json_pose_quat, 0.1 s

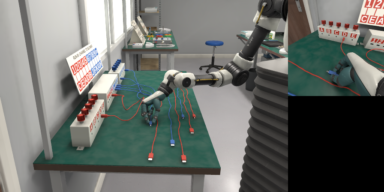R 525 -317 15, 26 46 -85, 87 -49 0, 2, tips 16 33 125, 16 55 126, 6 44 73, -10 40 65, -21 39 59. Base. Camera 997 579 507, -42 -84 -35, -89 45 -1
{"arm": {"position": [0.525, -0.317, 0.015], "rotation": [0.136, -0.831, -0.484, -0.237], "gripper": 0.002, "thumb": [0.016, 0.033, 0.125], "index": [0.016, 0.055, 0.126], "middle": [0.006, 0.044, 0.073], "ring": [-0.010, 0.040, 0.065], "little": [-0.021, 0.039, 0.059]}, "base": [0.000, 0.000, 0.000]}

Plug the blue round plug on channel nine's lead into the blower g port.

{"arm": {"position": [0.525, -0.317, 0.014], "gripper": 0.000, "thumb": [0.017, 0.050, 0.119], "index": [0.019, 0.041, 0.120], "middle": [0.006, 0.044, 0.070], "ring": [-0.010, 0.040, 0.063], "little": [-0.020, 0.040, 0.056]}}
